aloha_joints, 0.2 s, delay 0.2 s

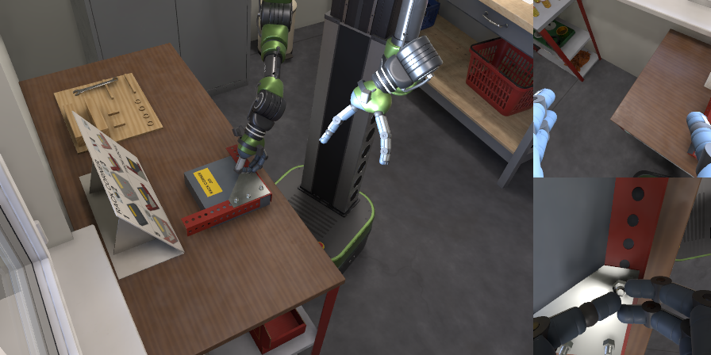R joints -36 2 79 -32 -53 -124, 459 -3 69, -1 2 -100, -99 12 1, 0, tips 0 -10 129, 12 11 131, -12 2 128. L joints 28 3 134 48 -108 80, 512 338 434, 62 16 -77, 12 -99 -11, 126, tips 0 75 145, 12 -74 147, -12 -74 147. Torso joints 839. Base. Camera 1294 668 1229, -54 -39 -74, -63 78 4
[0.489, 0.056, 2.336, 0.846, -1.884, 1.402, 1.00, 0.000, 0.075, 0.145, 0.012, -0.074, 0.147, -0.012, -0.074, 0.147, -0.621, 0.031, 1.372, -0.554, -0.927, -2.163, 0.00, 0.000, -0.010, 0.129, 0.012, 0.011, 0.131, -0.012, 0.002, 0.128, 0.839, 0.000, 0.000, 0.000]

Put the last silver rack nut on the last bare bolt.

[0.490, 0.057, 2.336, 0.848, -1.884, 1.403, 1.00, 0.000, 0.075, 0.145, 0.012, -0.074, 0.147, -0.012, -0.074, 0.147, -0.651, 0.254, 1.080, -0.644, -1.587, -1.161, 0.00, 0.000, -0.002, 0.126, 0.012, 0.001, 0.125, -0.012, 0.002, 0.128, 0.838, 0.000, 0.000, 0.000]
